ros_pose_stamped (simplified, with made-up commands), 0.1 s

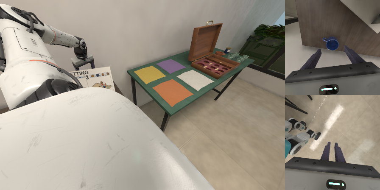R 289 -391 1009, 0 0 -100, 44 -90 0, 18. L 137 849 936, -10 29 -95, -95 -32 0, 99. Base. Head 54 46. Camera 117 66 1368, 41 57 -72, 81 -58 0
right_pose: {position: {x: 0.2889, y: -0.3911, z: 1.0091}, orientation: {x: 0.974, y: 0.228, z: -0.002, w: 0.001}}
right_gripper: {position: 0.0183}
left_pose: {position: {x: 0.1369, y: 0.8494, z: 0.9359}, orientation: {x: -0.803, y: 0.576, z: 0.126, w: 0.091}}
left_gripper: {position: 0.0995}
base: {forward: 0.0000, left: 0.0000, turn_left: 0.000}
head: {pan: 0.950, tilt: 0.801}

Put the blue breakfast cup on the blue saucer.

left_pose: {position: {x: 0.1367, y: 0.8500, z: 0.9337}, orientation: {x: -0.803, y: 0.576, z: 0.126, w: 0.091}}
